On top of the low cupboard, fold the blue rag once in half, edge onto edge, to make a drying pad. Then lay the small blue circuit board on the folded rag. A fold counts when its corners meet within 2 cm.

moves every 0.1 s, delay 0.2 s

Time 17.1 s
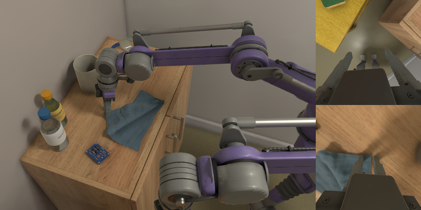C552 R458720410486599493473503596024e567638398 L512679301500600500463500593080e616614303

R500504498
R500504497500500500477
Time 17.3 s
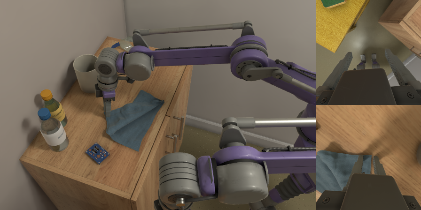C552 R458720410486599493473503596024e567638398 L512680301500600500463500593080e616614303

R500504497
R500504498
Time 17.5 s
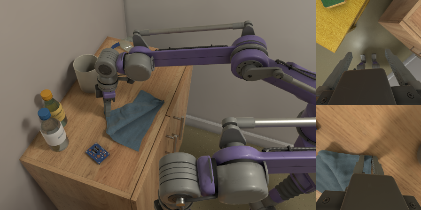C552 R458720410486599493473503596012e567638398 L512680301500600500463500593080e616615303

R500504496
R501504495
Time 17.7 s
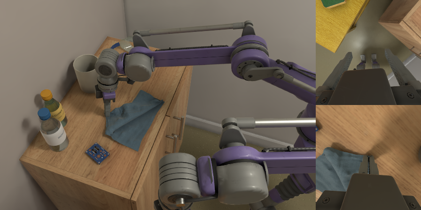C552 R458720409486599493473503596002e567638398 L512680301500600500463500593080e616615303

hold
R500503498
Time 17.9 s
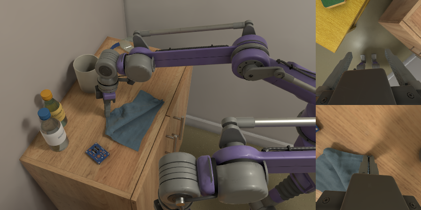C552 R458720409486599493473503596002e567637397 L512680301500600500463500593080e616615303

hold
hold
